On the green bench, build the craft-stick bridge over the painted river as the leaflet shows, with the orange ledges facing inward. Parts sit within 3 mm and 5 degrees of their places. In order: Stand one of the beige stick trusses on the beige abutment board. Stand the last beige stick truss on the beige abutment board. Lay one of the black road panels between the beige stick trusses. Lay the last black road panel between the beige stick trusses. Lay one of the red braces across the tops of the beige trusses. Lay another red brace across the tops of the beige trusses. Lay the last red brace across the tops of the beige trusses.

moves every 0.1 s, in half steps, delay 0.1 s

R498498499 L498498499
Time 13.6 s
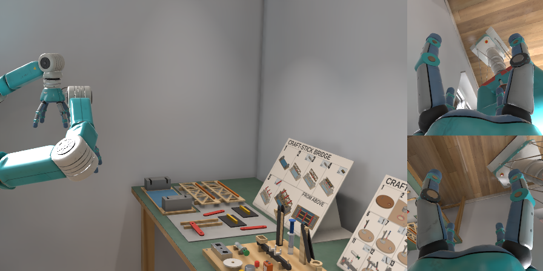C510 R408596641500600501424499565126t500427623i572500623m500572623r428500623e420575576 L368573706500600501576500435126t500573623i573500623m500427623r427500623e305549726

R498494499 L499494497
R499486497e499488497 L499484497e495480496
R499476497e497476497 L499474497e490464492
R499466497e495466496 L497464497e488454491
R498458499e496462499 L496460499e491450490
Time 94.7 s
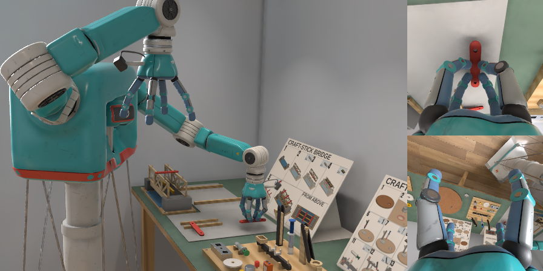C510 R479537518500600501513499599126t500427623i572500623m500572623r428500623e429515474 L548646671500600500588500453019t500516623i517500623m500483623r482500624e490580714

L454464551
L444456562500498500500
L438450570
L435448573
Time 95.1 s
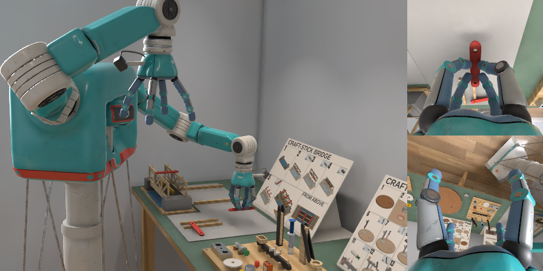C510 R479537518500600501513499599126t500427623i572500623m500572623r428500623e429515474 L539639681500600500588499453019t500516623i517500623m500483624r482500624e483578728

L435448573500498500500
L435448573
L435448573
L435448573e431448567
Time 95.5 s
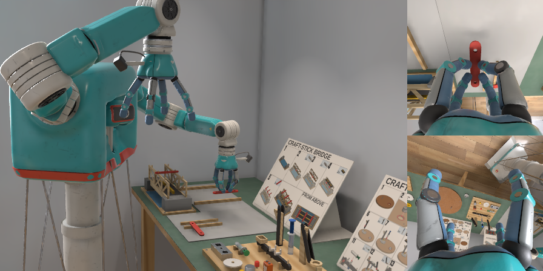C510 R479537518500600501513499599126t500427623i572500623m500572623r428500623e429515474 L523627699501600500589499454019t500516623i517500623m500483624r482500624e470570746

L435450573499498502500
L434460575
L431468578
L427480581
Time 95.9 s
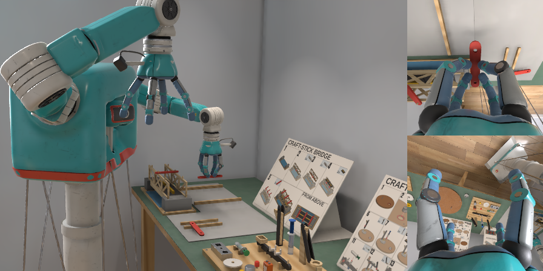C510 R479537518500600501513499599126t500427623i572500623m500572623r428500623e429515474 L509618716501600499589499455019t500516623i517500623m500483624r482500624e455557760

L430490580498498499500
L438498570
L444500562e477372498
L448502557e524340473
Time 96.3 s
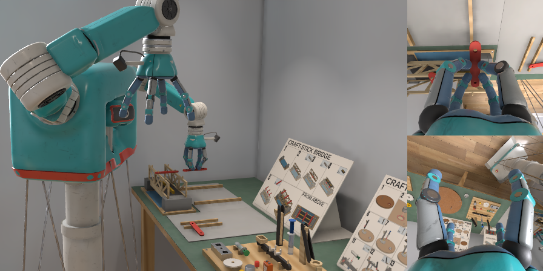C510 R479537518500600501513499599126t500427623i572500623m500572623r428500623e429515474 L495617732501600498590498457019t500516623i517500623m500483624r482500624e439535766

L452500550499500502500e559342448
L457500550e555384446
L455500555e534426457
L443498568
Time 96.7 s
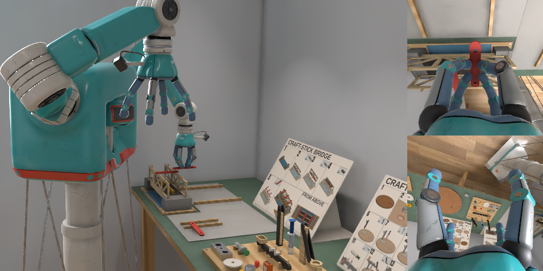C510 R479537518500600501513499599126t500427623i572500623m500572623r428500623e429515474 L486618742500600498590499457019t500516623i517500623m500483624r482500624e447505758

L433498577500498500500
L429500582
L430502580500498500500
L436502571
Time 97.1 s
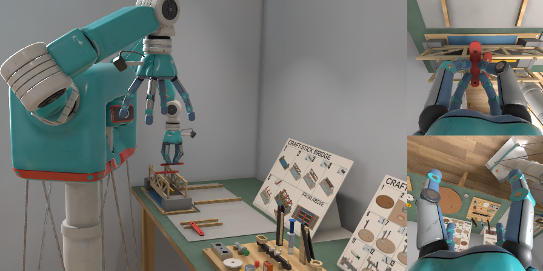C510 R479537518500600501513499599126t500427623i572500623m500572623r428500623e429515474 L471619760501600498591498458019t500516623i517500623m500483624r482500624e447497754

L444500560
L459498544500500500500
L471498530
L485498516
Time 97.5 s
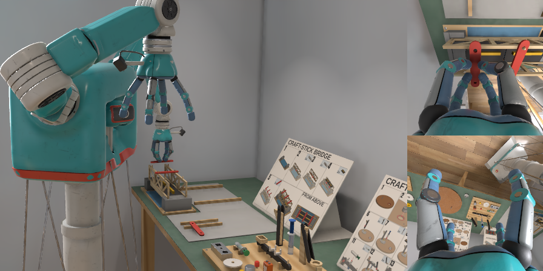C510 R479537518500600501513499599126t500427623i572500623m500572623r428500623e429515474 L462620771501600498591498459019t500516623i517500623m500483624r482500624e440498756

L494498504500500500500
hold
hold
L499502502
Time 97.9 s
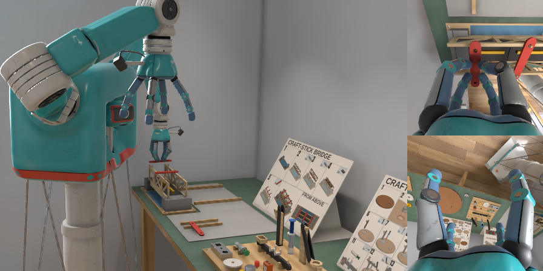C510 R479537518500600501513499599126t500427623i572500623m500572623r428500623e429515474 L460620772501600498591498459019t500516623i517500623m500483624r482500624e439498757

L499508502501502503500
L499512502
L499510502502502501500
L500508500
